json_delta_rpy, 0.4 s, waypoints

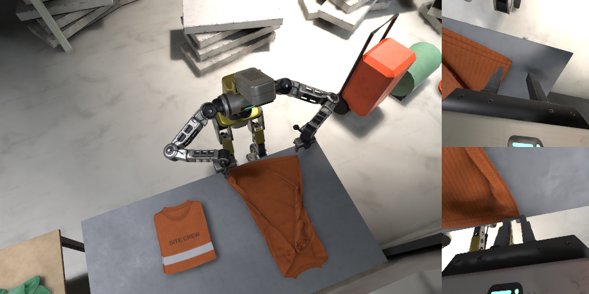R 321 -234 889, 0 0 -100, 1 -100 0, 22. L 348 238 888, 0 0 -100, -1 100 0, 49. Base. Camera 923 -421 2430, -44 13 -89, 35 94 -4

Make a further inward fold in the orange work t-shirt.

{"right": {"position": {"x": -5.4, "y": -0.8, "z": -13.8}, "rotation": {"roll": 0.0, "pitch": 0.0, "yaw": 4.2}, "grip": 0.45}, "left": {"position": {"x": 7.3, "y": -10.0, "z": -13.0}, "rotation": {"roll": 0.0, "pitch": 0.0, "yaw": -6.0}}, "base": {"forward": -0.3, "left": 0.0, "turn_left": 0.0}}
